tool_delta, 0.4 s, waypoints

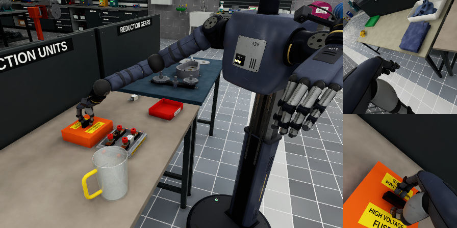R -395 584 979, -1 100 4, -92 -3 39, 28, tips 15 25 124, 24 68 126, 6 68 125, -10 41 59, -22 40 54. L 244 212 391, 0 100 0, 82 0 58, 96, tips 15 12 123, 21 -106 124, 4 -106 125, -13 -107 122, -28 -104 102. Base. Camera 659, 1 48 88, 100 -2 0

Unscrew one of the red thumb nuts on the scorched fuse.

R500496483500501504501t500500500i500501500m500500500r500499505l501498505 L500500500 B500500500
